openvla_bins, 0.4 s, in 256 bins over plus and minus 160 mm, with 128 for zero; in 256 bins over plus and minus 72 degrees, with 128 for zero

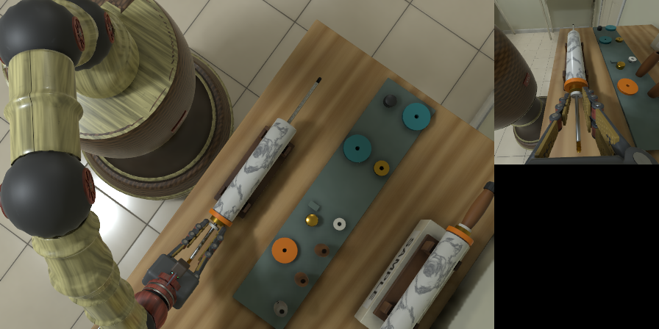R -79 144 1273, 45 -54 71, 81 59 -6, 25. Base. Camera 1352, -1 -9 -100

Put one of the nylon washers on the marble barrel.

129 126 128 128 128 128 76 128 128 128
